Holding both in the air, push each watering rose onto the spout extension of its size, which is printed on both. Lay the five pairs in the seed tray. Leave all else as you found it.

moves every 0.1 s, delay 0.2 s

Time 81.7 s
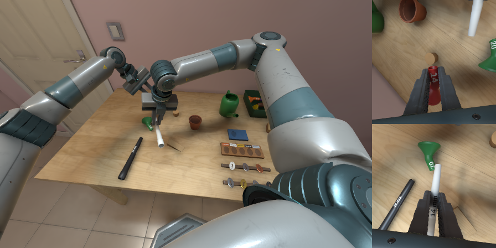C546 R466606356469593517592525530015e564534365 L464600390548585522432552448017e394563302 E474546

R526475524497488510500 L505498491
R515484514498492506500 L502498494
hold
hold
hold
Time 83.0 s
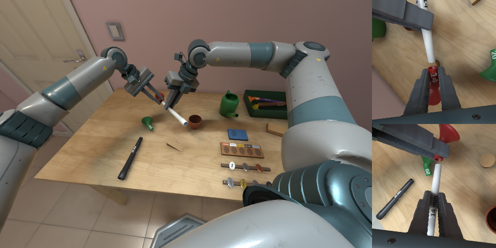C546 R478595367453588504579540545015e595539357 L467599386548585522432552448017e391563301 E474546

hold
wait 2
L500499497
L501499495
L503499492
L504499490
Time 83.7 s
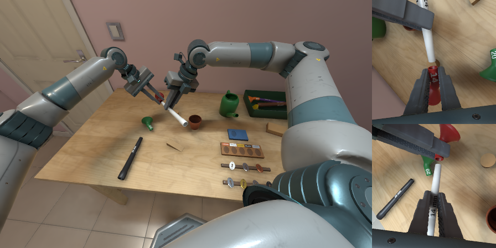C546 R478595367453588504579540545015e594539357 L467599386548585522432552448017e391563301 E474546

L505498490
L504498491
L503498493
hold
hold
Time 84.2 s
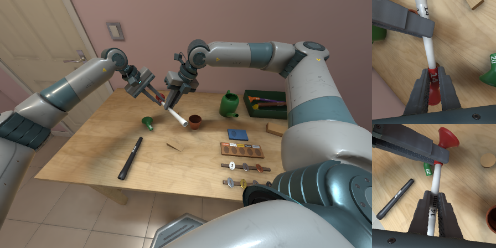C546 R478595367453588504579540545015e594539357 L469599384548585522432552448017e390564301 E474546

hold
hold
R499499500 L501499496
R498499501 L503498494
R497500502 L504498492
R496500504 L505497490
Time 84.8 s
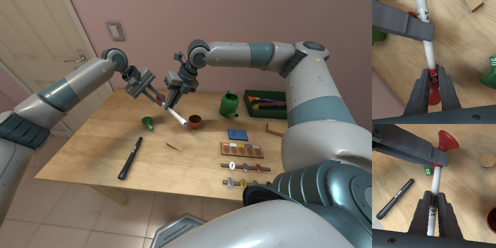C546 R478595367453588504579541546015e594539357 L469599383548585522432552448017e390564300 E474546

R496500505501501500500 L507497488
R496500505 L507497488
R495500507 L509496487e501504500
R495500508 L510496485e501505500
R494500509 L511496485
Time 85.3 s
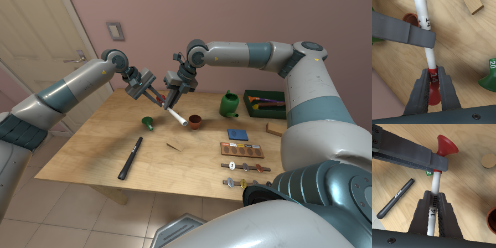C546 R477595367453588503579541546015e593539358 L470599381547585524432552447017e389564300 E474546

L510497487
R497499506 L505498493
R498498504 L503498497
R500498502 L501499501
R501498499 L498499504
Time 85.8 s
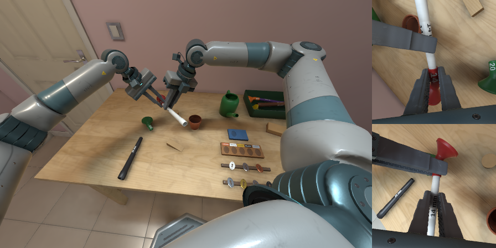C546 R477595368454589502579540546015e593539358 L471598380546585524433552447017e388564299 E474546

hold
L497500502
hold
hold
L498499500
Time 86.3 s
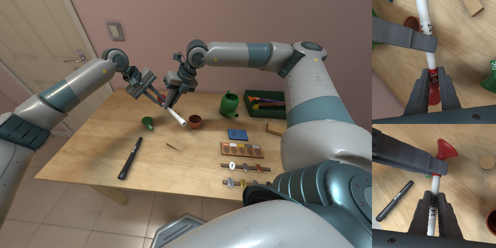C546 R477595368453588505580540545015e593539358 L471598381548585522432552449017e390564300 E474546

L499499499500499500515
R500498497
R499498499 L499499498
hold
L499498498
L496493497
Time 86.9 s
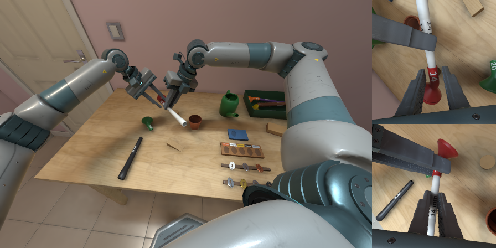C546 R477595368453588505580540545015e594539358 L471598381548585522432552448032e389564300 E474546

R501499499 L493487495
R509497502 L485479490501499503500
R520495506 L478476484502498507500
R539492513e534502484 L472488475504495515500
R555489519 L470508468505491524503
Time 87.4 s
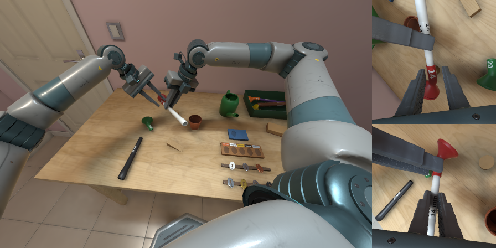C546 R478595369453588505580540545015e594539358 L468594379547585523432551448032e388563299 E474546

R568488524 L471534465506489532500
R575488527 L474552467507487536503
R579490529500501499500 L475562476507487536500
R580492529499503498500 L478562484507488534500
R581493529498508496500e539506468 L482551493505491526500
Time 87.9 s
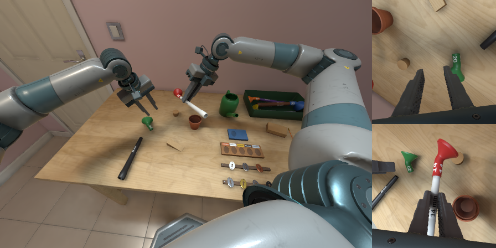C546 R502591378452588505579541545015e611542349 L457603368510594533424529441038e382555296 E474546

R581494529496514494500e533504471 L487537498503494518500
R582495530495522491500e525500476 L492521500
R583497530493529489500 L496510499501498504500
R584498530493534487500
R585499530494536487500
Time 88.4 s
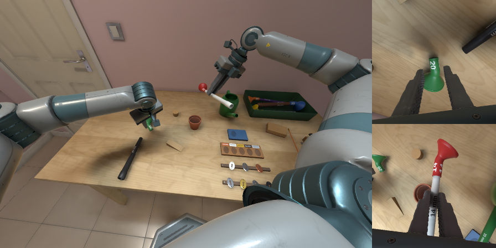C546 R534589390459591508588537530015e627545335 L451621366479590538425510435038e389557301 E474546

R586499531496538487500 L499499499
R586499531497538487500
R586500531498539488500
R585501531500539489500
R586503531502539489500e504500495
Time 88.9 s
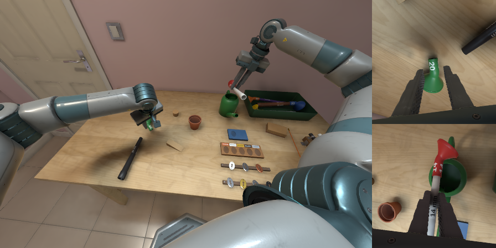C546 R567589403480597516595523481015e633546329 L451621366478590538425510434038e390557301 E474546

R586504530504539489500e504499495
R586504530505539490500
R585505531507539490500
R585506531509538491500
R585509531510538491500
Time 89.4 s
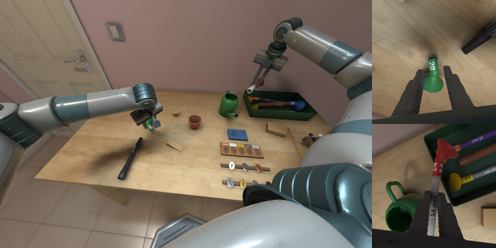C546 R601591415502597522575513436015e636547326 L451621366478590538425510434038e390557301 E474546

R585511530512538491500
R584514530514537492500
R582518529516537492500
R579523529517536492500
R572531526518534493500e491506511
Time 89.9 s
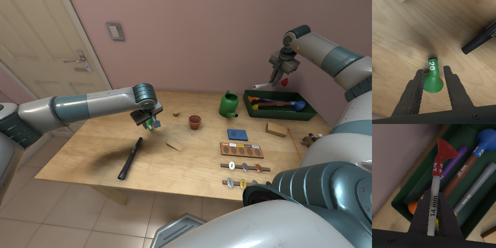C546 R634596427525593528536518408015e636548326 L451621366478590538425510434038e390557301 E474546

R562537522518531493500
R545536516516525494500
R529530510512518496500
R514519505
R505509503504505499500
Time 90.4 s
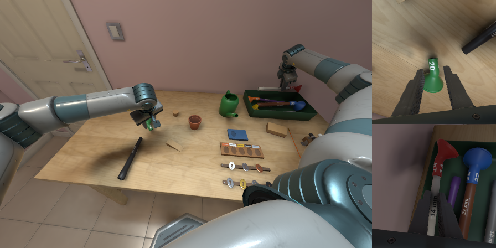C546 R660610436545584531497536407015e633551329 L451621366478590538425510434038e389557301 E474546

hold
hold
hold
hold
hold
hold
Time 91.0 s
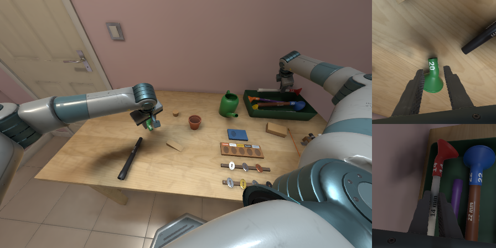C546 R662614438548581532492541409015e632553330 L451621366478590538425510434038e389557301 E474546

R499497498
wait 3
R499503499496499500500 L499505501
R498510500490498501500 L498511504500501500500
R499521501485497501500 L496522508
R501530501483497502500 L493529512500501501500
R504535501487497501500 L492532513
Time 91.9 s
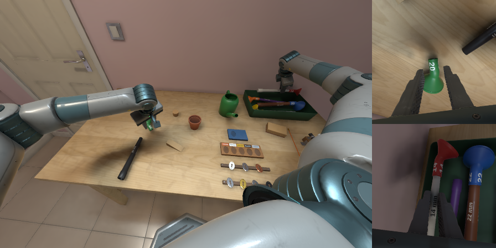C546 R662615438548583529493537407015e631553333 L451623366478590538425510434038e389558301 E474546

R506536501492498501500 L492530512
R507531501 L494523508
R506525500 L496514505
R504516500 L498508502
R502510499 L499503500500500500462
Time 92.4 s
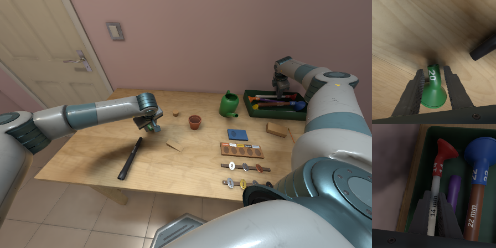C546 R664628439545588517495521402015e619557343 L448634371478590538425509435038e391564301 E474546

L499501500
hold
hold
R499498498500500500510
R499498498500500500508
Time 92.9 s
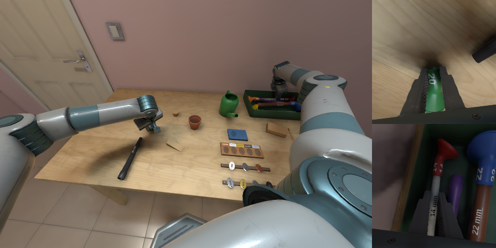C546 R665633439545588517495521402015e616560345 L448636372478590538425509435023e391566301 E474546

hold
hold
L499498499
L499492499
R499497498 L499483499500500499500e499495500
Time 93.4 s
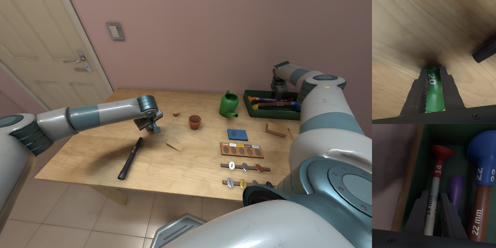C546 R666633439545588517495521402023e616560346 L448636372478590538425509435023e391566301 E474546

R496491497 L498467500499502496500e494488498
R493483495 L496455502497504491500
R486469492500499500500 L488447509494507483500
R478457489499497500500 L480444516491511474500
R466447484498494500500 L470447524489514468500
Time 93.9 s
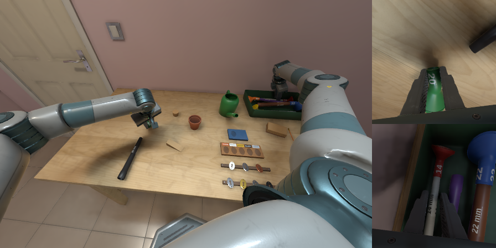C546 R665631439545588517496521402023e617559345 L447629372481591537424511436023e388562300 E474546

R456445479497491501500e524476477 L465451528489515465500
R445449473497489501500 L468460526492513468500
R438456468496488501500 L476469520495510475500
R432464464496487501500 L485481511497506485500
R428468463496487501500 L493490505499503493500
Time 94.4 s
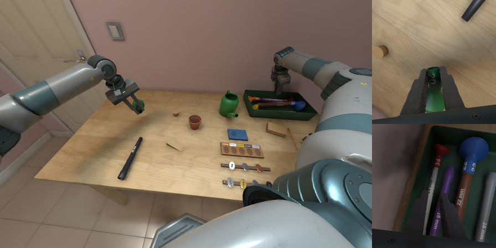C546 R652613434543588519504519402023e628550335 L437609381524595522422532446023e379559293 E474546

R425473462496486501500
R423477461495486501503
R422481460495486501500
R422483460495486502504e495493505
R422486460496486501500e492492509
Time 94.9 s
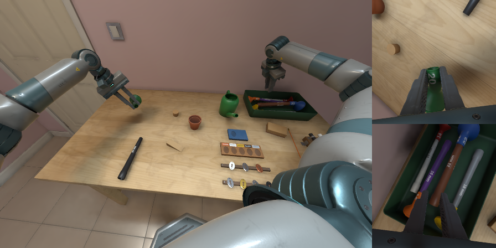C546 R624601420539589523522515404023e634549328 L433605385537591518424541449023e379560294 E474546

R421487460496486501500e488491513
R421489460496486501500e484489517
R420491460496486501504e479487521
R420492460496486501500
R420493459496486501500
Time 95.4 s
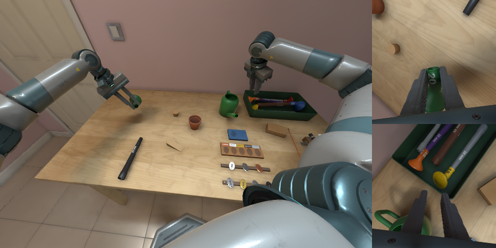C546 R593596405534590526540511409027e632546330 L433605385537591518424541449023e379560294 E474546

R420494459496486501500
R420495459496486500503
R419497460497486500500e454482535
R419498460497486500500e449479535
R419499459497485500500e443472533
